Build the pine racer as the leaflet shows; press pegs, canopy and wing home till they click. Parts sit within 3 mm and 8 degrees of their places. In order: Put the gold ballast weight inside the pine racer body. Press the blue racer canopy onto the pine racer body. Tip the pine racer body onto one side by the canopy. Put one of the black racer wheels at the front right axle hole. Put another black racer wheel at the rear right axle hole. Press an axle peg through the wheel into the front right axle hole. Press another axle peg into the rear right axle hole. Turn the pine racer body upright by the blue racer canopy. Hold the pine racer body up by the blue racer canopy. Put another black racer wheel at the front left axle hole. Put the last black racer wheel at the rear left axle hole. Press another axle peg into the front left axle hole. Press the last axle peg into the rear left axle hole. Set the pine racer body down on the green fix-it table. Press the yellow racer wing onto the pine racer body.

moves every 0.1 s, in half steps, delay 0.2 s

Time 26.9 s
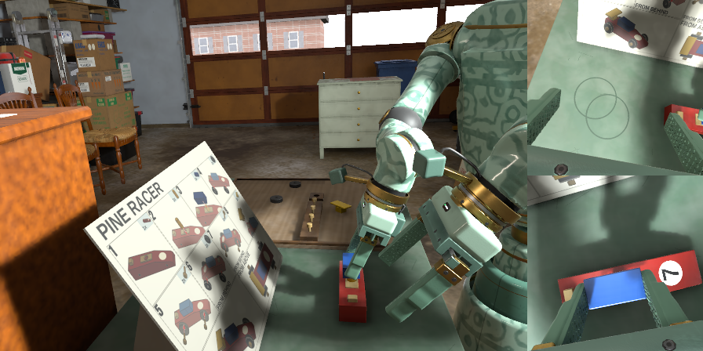C516 R533593414462592508519500598054e575544479 L536570362436575513520500598110e643533346

R502508500
hold
R500500500
hold
hold
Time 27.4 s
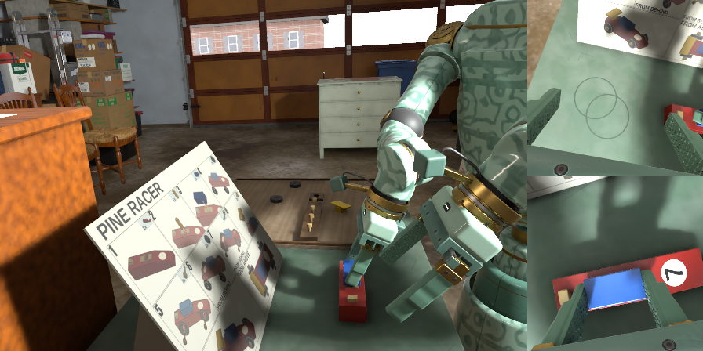C516 R533596414462592508519500598054e576544478 L536570362436575513520500598110e643533346

hold
R502500502
R502506502
R500512502
R500518500
R502522500
R502522500
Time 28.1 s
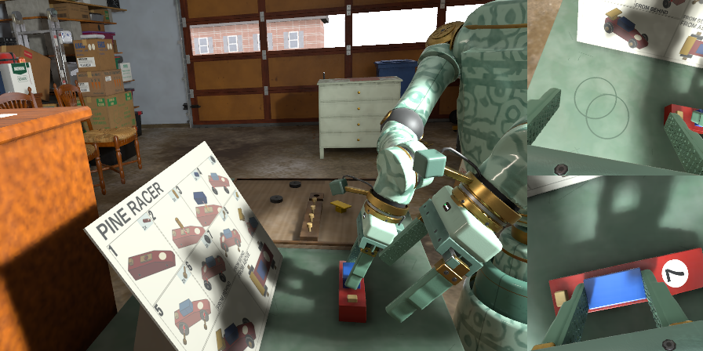C516 R533597414462592508519500598054e576545478 L536570362436575513520500598110e643533346

hold
hold
hold
R500504500
R500488502
R500486500
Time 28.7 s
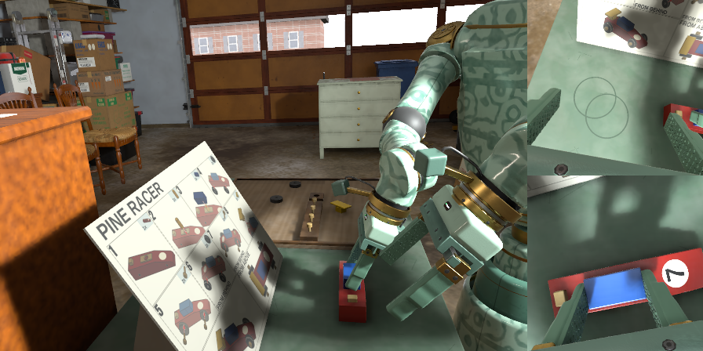C516 R533598414460591509519499598054e577544477 L536570362436575513520500598110e643534346

hold
hold
hold
R502504500
R502508502500500500512
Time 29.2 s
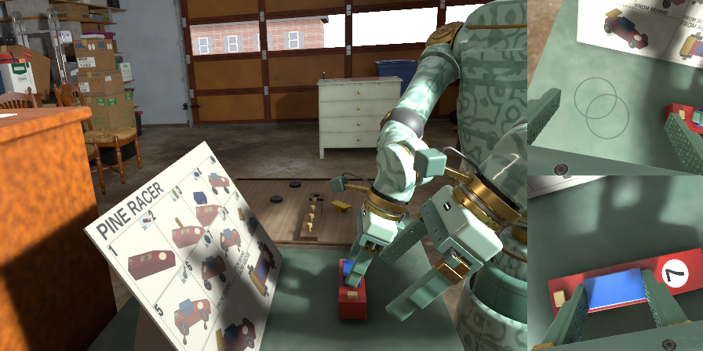C516 R533596414462592508519500598054e576545478 L536570362436575513520500598110e643533346

R502506502
R500502500
hold
hold
hold
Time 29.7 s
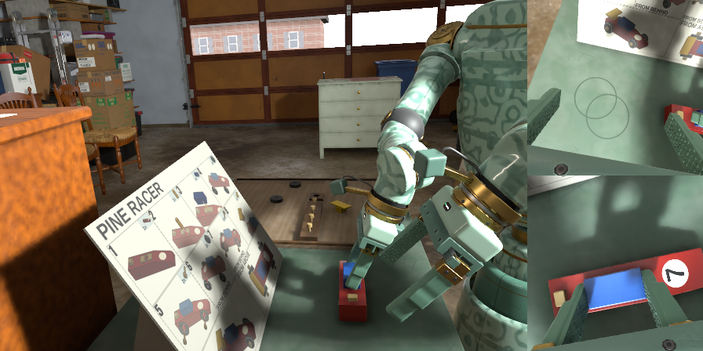C516 R533598414462592508519499598056e576545478 L536570362436575513520500598110e643533346

hold
hold
R500476502
R502454508500500500490
R510452542498508498500
R517464580498516498500
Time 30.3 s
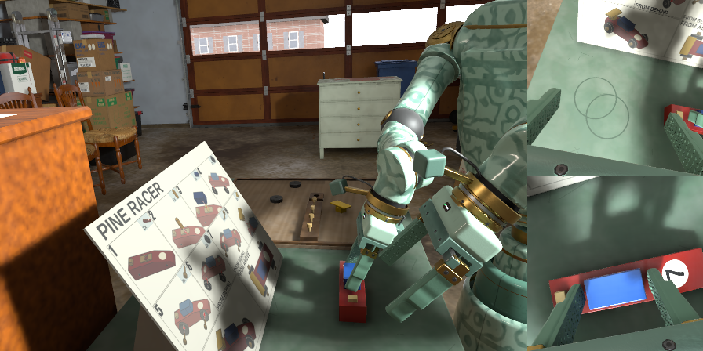C516 R533596414462592508519500598066e576545479 L536570362436575513520500598110e643533346

R515482606500518498500
R511496606502518498500e515566568
R507502570502512498500e489528554
Re460486536
Re444460523
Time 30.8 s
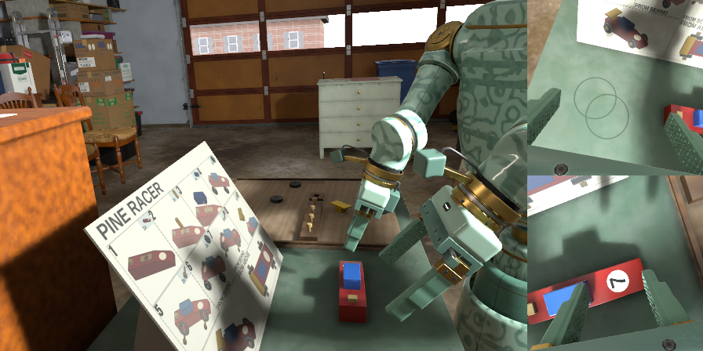C516 R537588432464593510530501596056e578559493 L536570362436575513520500598110e643534346

R502500500e440450519
Re440444517
R502500502e442438515
R502500502500500498500e448432512
R502500502e454428508 L502498502500502500466
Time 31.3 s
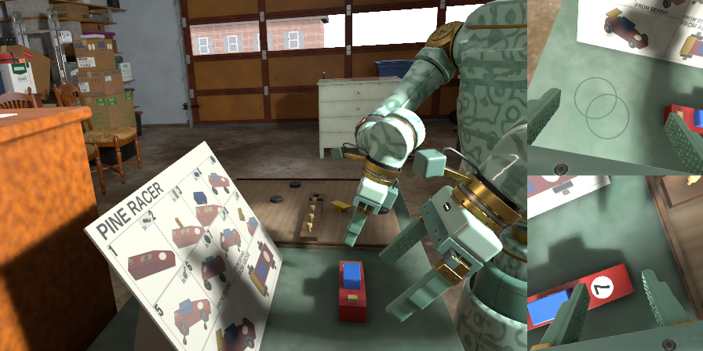C516 R537589436464593511532501595056e565550500 L536570362436575513520500598110e643534346

R506500534500504498500e460448532 L502506524
R509500580500512496500 L503518556500500500500
R513502610498518496500 L503526588
R515502616498518496500 L505532604
R515502616500518496500 L507534610502500502500
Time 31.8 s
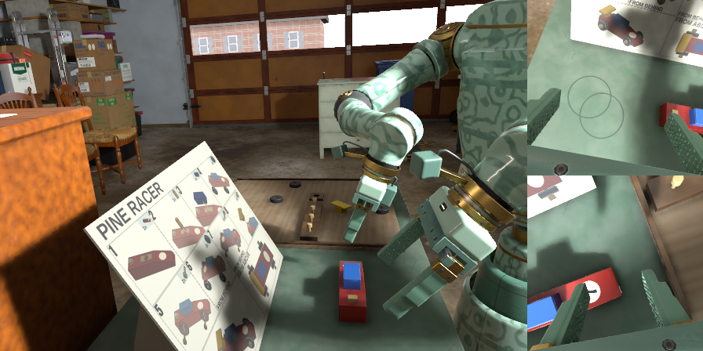C516 R539589443465593512535501593056e553537508 L536572367436575513520500598110e643535347

R515502616500520496500 L507536610
R523504612500520496500 L505536610
R537506608500520496500 L505540612502500500500
R559506593502520496500 L505542598
R581506575502520496500 L505540582e484546546
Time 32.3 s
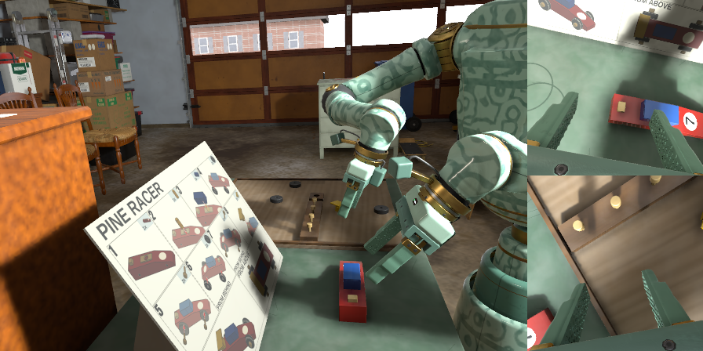C516 R543589473470594516551502586056e550535536 L538581395435575514520499598076e638544354

R593508565500520496500 L504528552
R595514563500520496500e512508530 L502512522
R577520567500518496500e518514538 L502502504
R555524571500516496500e526514552
R530518552500512498500
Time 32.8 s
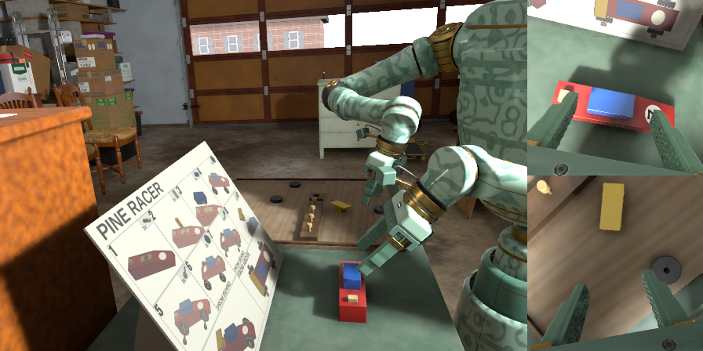C516 R564592492475595520565501576056e553534549 L539589413435574514520499598076e634553363

R514508524
hold
hold
hold
R500498500
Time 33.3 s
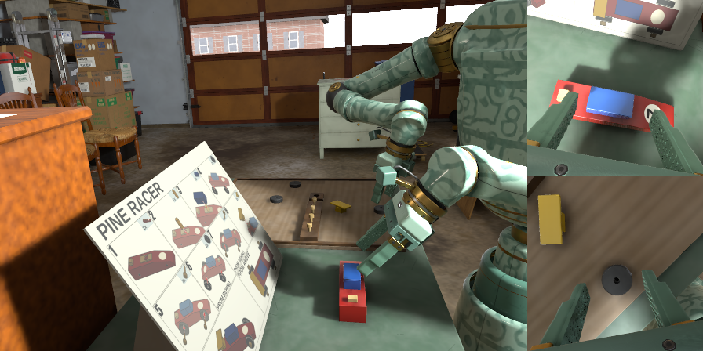C516 R572595502478595521571501570056e557536557 L539589413435574514520498598076e634553363

hold
L502498500
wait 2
R500510502506506504492 L494518500498498500494
R498520502512512508500 L488538500496496498500
R498524504514514512500 L484540500
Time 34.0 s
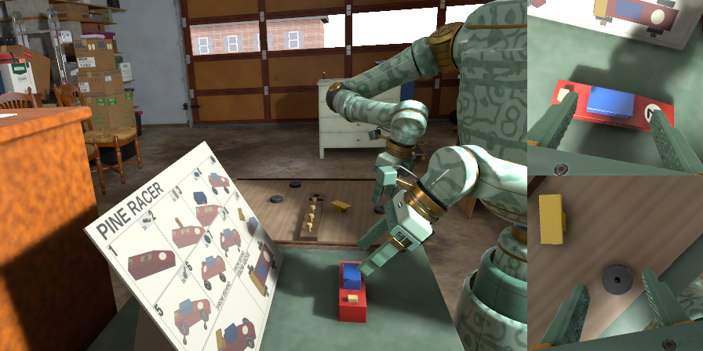C516 R572595502478595522571500570056e557536557 L539589412435574514520499598076e634553363

R498522504512512512500 L482528502
R502524502508508508500 L490516502
R502526500 L496504502
R502518500
hold
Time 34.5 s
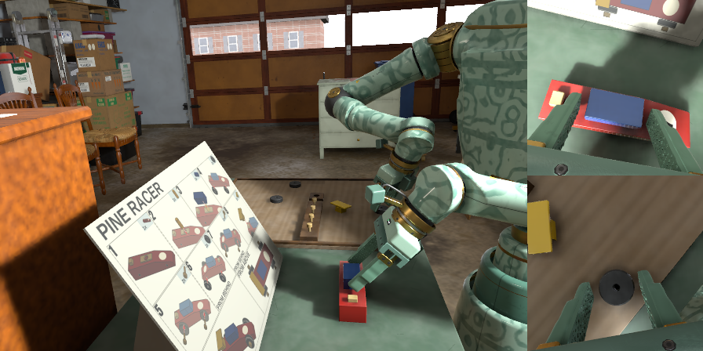C516 R571602503473590533578500563048e554538548 L536597413435575512518500598070e632555367

hold
R500498500500500500460 L502500500500500500460
R500500502500500500460 L502500500500500500460
R500500502500500500460 L502498500500500500460
L500498500500500500490
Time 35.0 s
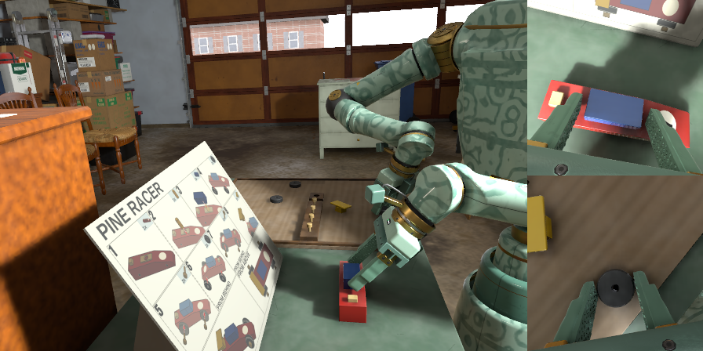C516 R571603503473590533578500563037e555540548 L536597413435575512518500598055e632555367

L500498500500500500490
L500498500500500500490
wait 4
R502476500 L502486502506492494500
R500454500500498500500 L504474506512486488500
R494450492500490500500 L504470508518480484500
R486460482500482500500 L504472508520478480500
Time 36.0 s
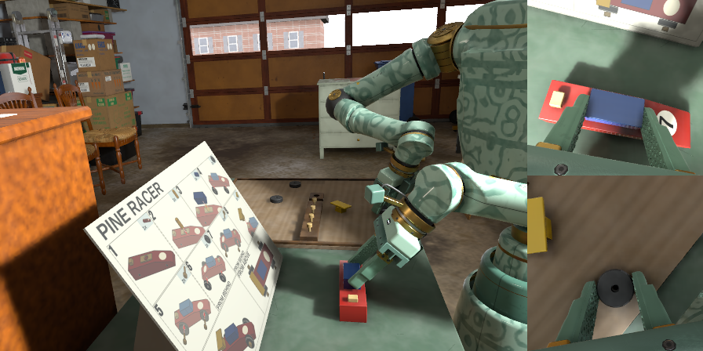C516 R571602503473590533578500563037e555538548 L536596413436576512516498599054e631555367

R480472472500478500500e492490488 L504476508522476478500
R476480468500476500500e498500490 L504480508522476478500
R472488466500474500500 L504484508522476478500
R470492464500474502500 L504484508522476478500
R470494462500476502500 L504488508522476478500
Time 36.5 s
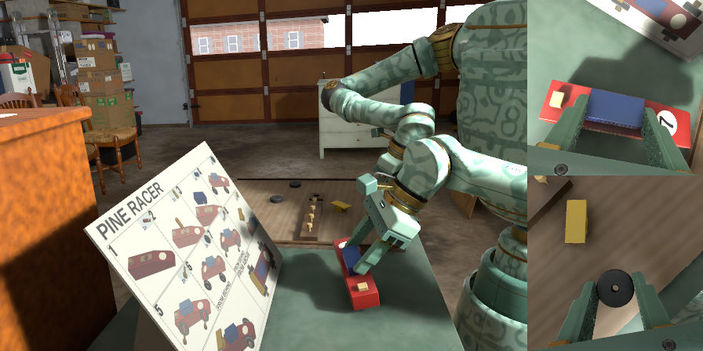C516 R567593498469591529567500574037e551533545 L537590415448584514494480598054e626552369

R470494462498476502500 L504490508520476478500
R470494462498476500500 L506490508522476478500
R470494464500474500500 L506490508522476478500
R470494462500474502500e508518494 L506492506522476478500
R470494462498476502500e508520494 L506496508522476478500
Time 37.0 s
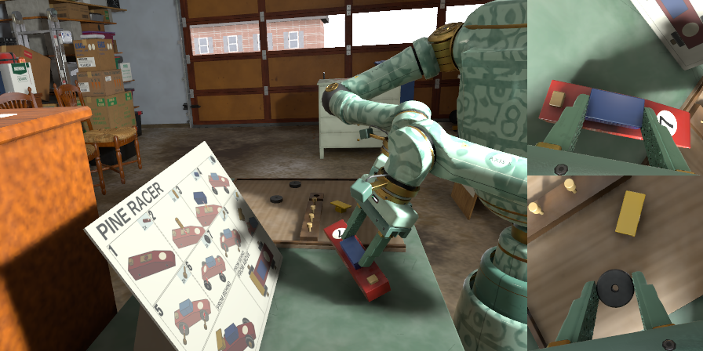C516 R559591488463591521549500587037e552535543 L538587417462590521467465588054e621550371

R470494462498476502500e506518494 L506496508522474480500
R470494462498476500500 L506498508520476480500
R470494462498476500500 L506498508520476478500
R472494462498476502500 L506502508522476478500
R472494462498474502500 L506504508522476478500
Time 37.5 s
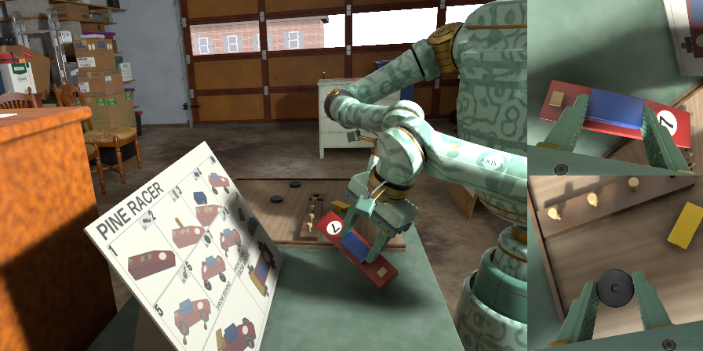C516 R551590478460591512528499596037e553539541 L539586419474591532441459570054e618548372

R472494462500474502500 L508506508522476478500
R472492462500476502500 L508506510522476478500
R472492460498476500500 L508508510522476478500
R472492462498476500500 L506510508522476480500
R472494462498474502500 L506510508522476480500
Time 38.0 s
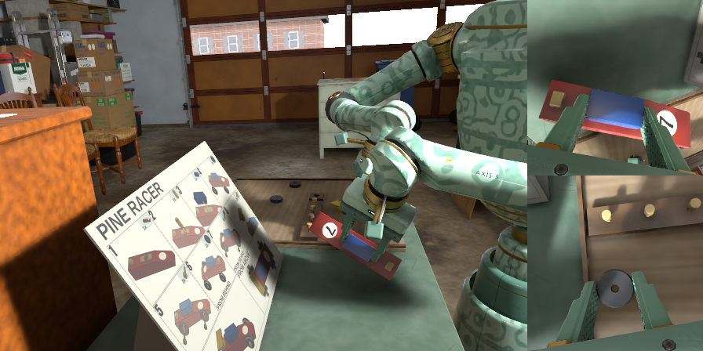C516 R543589468457590503506499600037e553541537 L541588421485588545420462546054e617548373

R476492460498474502500 L508512508522476478500
R482492458500476500500 L508514508522476478500
R490492458500476500500 L508516508522476478500
R496494456498476500500 L508516508522476478500
R498494454498476502500 L508518510522474480500
